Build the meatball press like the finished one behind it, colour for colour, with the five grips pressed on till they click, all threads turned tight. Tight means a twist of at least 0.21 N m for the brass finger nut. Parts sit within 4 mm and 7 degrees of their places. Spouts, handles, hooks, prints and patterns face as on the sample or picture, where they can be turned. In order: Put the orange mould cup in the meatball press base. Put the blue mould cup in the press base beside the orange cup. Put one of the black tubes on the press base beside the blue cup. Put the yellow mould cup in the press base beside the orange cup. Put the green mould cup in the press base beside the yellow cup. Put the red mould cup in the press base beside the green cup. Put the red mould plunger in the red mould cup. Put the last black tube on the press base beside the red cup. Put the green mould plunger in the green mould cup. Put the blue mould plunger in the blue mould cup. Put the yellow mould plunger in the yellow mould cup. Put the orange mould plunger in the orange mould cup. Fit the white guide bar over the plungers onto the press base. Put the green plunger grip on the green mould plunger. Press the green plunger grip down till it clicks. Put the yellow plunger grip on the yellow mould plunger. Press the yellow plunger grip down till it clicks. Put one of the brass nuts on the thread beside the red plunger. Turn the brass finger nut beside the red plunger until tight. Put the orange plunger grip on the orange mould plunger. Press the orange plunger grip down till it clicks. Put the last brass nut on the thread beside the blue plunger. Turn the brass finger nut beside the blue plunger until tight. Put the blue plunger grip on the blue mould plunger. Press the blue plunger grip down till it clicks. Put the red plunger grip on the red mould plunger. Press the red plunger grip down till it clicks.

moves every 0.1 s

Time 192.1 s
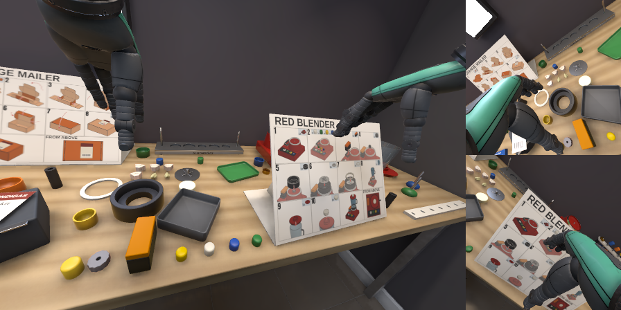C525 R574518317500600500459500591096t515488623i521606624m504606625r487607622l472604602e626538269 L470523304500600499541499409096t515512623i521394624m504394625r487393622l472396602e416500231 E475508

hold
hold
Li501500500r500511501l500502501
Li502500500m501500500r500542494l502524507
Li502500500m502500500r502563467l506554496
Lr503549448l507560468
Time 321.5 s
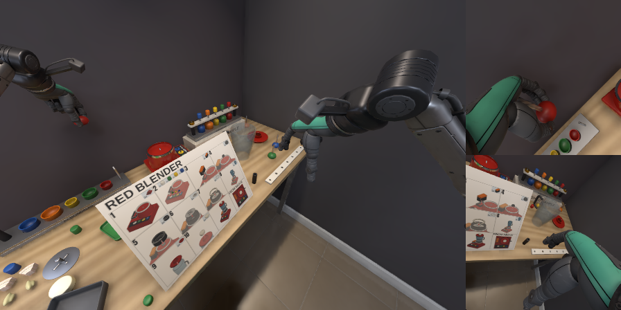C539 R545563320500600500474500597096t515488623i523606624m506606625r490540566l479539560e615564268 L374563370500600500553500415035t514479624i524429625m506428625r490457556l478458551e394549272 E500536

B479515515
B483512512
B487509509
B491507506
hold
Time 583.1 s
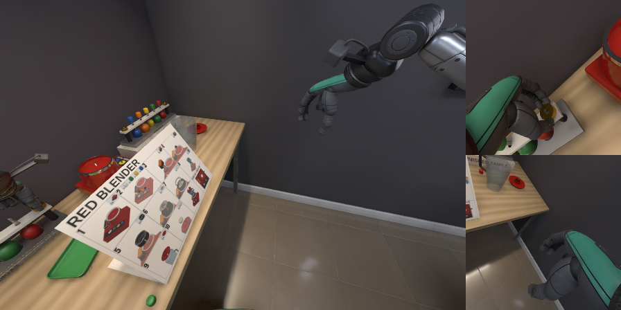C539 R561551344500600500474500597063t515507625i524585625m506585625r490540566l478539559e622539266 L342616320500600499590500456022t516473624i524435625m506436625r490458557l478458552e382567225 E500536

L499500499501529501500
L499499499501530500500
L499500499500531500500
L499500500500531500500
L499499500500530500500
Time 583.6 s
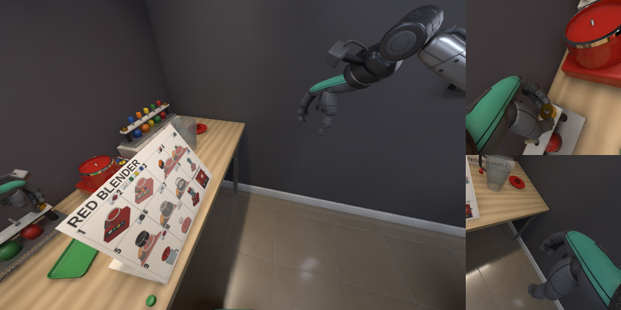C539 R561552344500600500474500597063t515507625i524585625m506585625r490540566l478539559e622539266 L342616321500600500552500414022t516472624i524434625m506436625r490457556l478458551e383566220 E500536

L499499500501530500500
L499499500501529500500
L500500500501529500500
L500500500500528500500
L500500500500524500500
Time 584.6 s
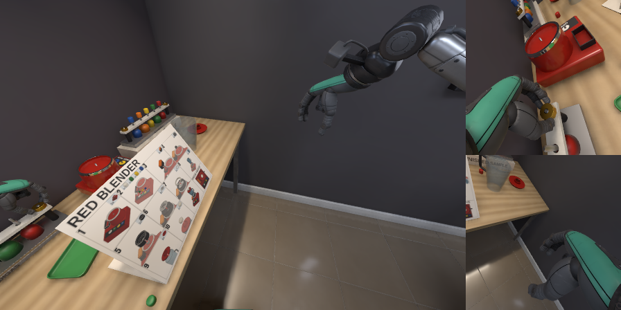C539 R561551344500600500474500597063t515507625i524585625m506585625r490540566l478539559e622539266 L342616321499600500492500400026t516474624i524433626m506434625r490457556l478458551e382565226 E500536

L500498500500479499500t500502500i500498500m500498500
L500497500500474500500t500505500i500495500m500494500r500501502l500501501
L500498500500471500500t500504500r500501504l500501504
L500499500500471500500l500501503
L500500500500470500500r500501506l501501505
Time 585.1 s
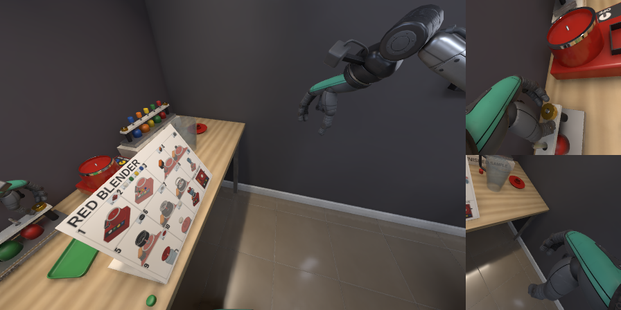C539 R561551344500600500474500597063t515507625i524585625m506585625r490540566l478539559e622539266 L342616320500600500530500404036t516479624i524428626m506428625r490458559l478460553e382564220 E500536

L500500500500470500500
L500500500500469500500r500501505l500500503
L500499500500469500500t499500500r500500502l500500502
L500499501500470500500r500500502e497494510
L501500501500471499500
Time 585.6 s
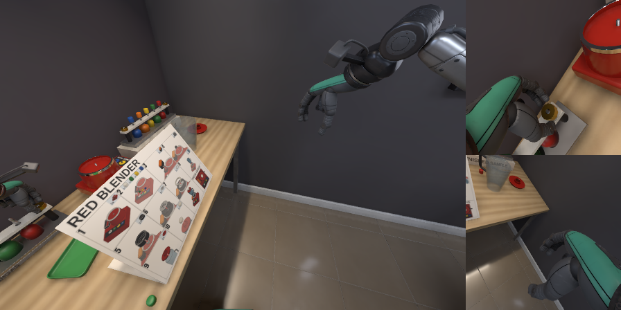C539 R561551344500600500474500597063t515507625i524585625m506585625r490540566l478539559e622539266 L342616320500600500576500435037t515479624i524427626m506428625r490460565l478460558e381564221 E500536

L501500501500471499500l501500501
L500499500500471499500
L500499500500472500500
L500499500500474500500
L500499500500474500500
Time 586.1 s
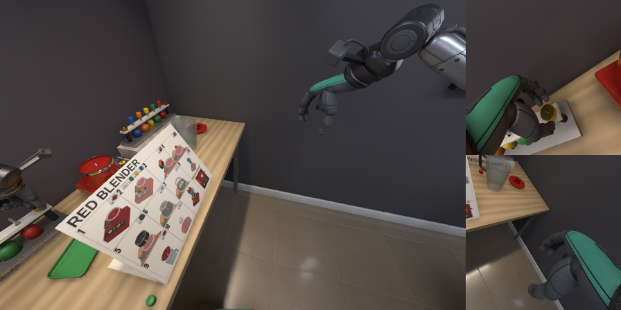C539 R561551344500600500474500597063t515507625i524585625m506585625r490540566l478539559e622539266 L342615321500600500598500478037t515479624i524427626m506428625r490460566l479460559e381561230 E500536

L500499500500473499500
L501500500500471499500
L501500500499469500500
L501501500499466500500
L501501501500465500500
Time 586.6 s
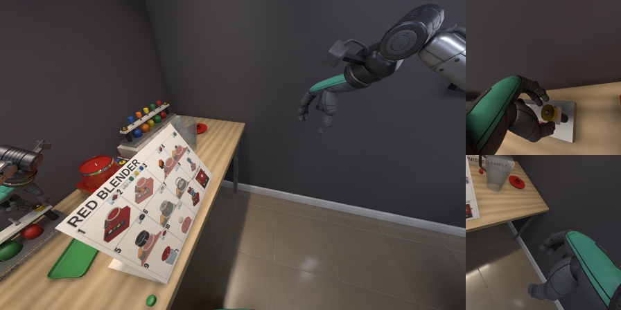C539 R561551344500600500474500597063t515507625i524585625m506585625r490540566l478539559e622539266 L342615320500600500595500530037t515479624i524427626m506428625r490460566l479460559e386569244 E500536

L501502501500469500500
L501501500499477500500
L500501500499487500500
hold
hold
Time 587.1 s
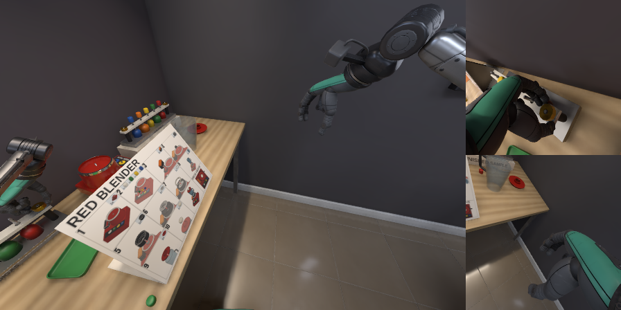C539 R561551344500600500474500597063t515507625i524585625m506585625r490540566l478539559e622539266 L342616321500600500579500561037t515479624i524427626m506428625r490460566l479460559e392571256 E500536

hold
Lt500499500i499502500m500501500
Lt500495500i499506500m500505500
Li500506500
Lt500495500i500506500m500505500
Lt500496500m500504500
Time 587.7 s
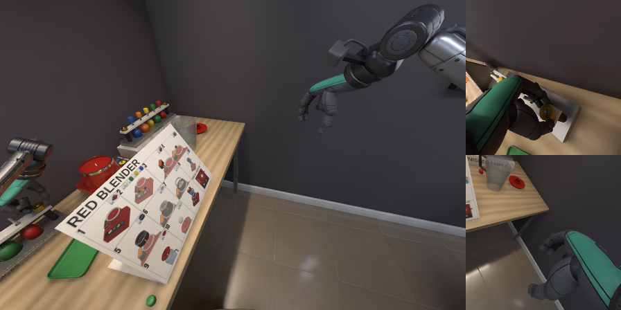C539 R561551344500600500474500597063t515507625i524585625m506585625r490540566l478539559e622539266 L342616321500600500580500560026t515474625i524434626m506433625r490460566l479460559e392571256 E500536

Lt501496499i500503499m500502499
Lt501490497i499505498m500504498r500500497l500500498
Lt502484495i499508497m500506497
Lt501484496r500500497l500500497
L500499499500505500500t501484496i499509498m500507498r500500497
L500498499501514500500r500500497l501499498
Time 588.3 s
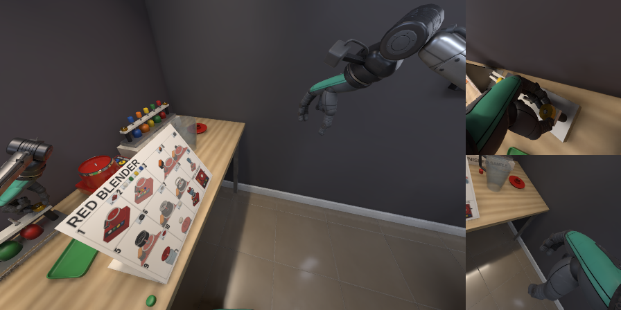C539 R561551344500600500474500597063t515507625i524585625m506585625r490540566l478539559e622539266 L342616320500600500582500557023t515472624i524435625m506435625r490460562l479460556e391571255 E500536

L500498499501525500500r500500497l501499498
L499499499501534500500r500500497l500499498e481490461
L499499499500537500500
L499499499500536500500r500499497l500500498
L499499499500531500500
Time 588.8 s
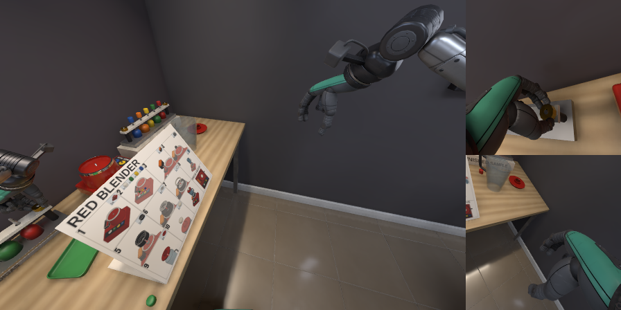C539 R561551344500600500474500597063t515507625i524585625m506585625r490540566l478539559e622539266 L342616320500600500600500504023t516473624i524435625m506436625r490459558l479459553e384566238 E500536

L500499499500527500500m500505498l500499498
L500499499500521500500t500483495r499499499
L500499500500517500500e494486486
L499499499501513500500
L499499499501511500500r500499499
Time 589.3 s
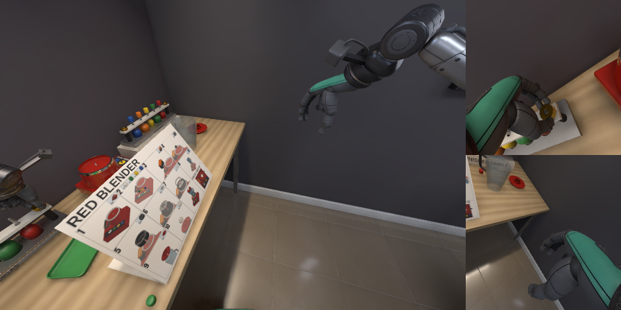C539 R561551344500600500474500597063t515507625i524585625m506585625r490540566l478539559e622539266 L342616320500600500597500474023t516473624i524435626m506435625r490458556l478458551e380559229 E500536

L499499499500513500500
L499499499500519500500
L499499499500525500500
L499499499500529500500
L499499499501531501500
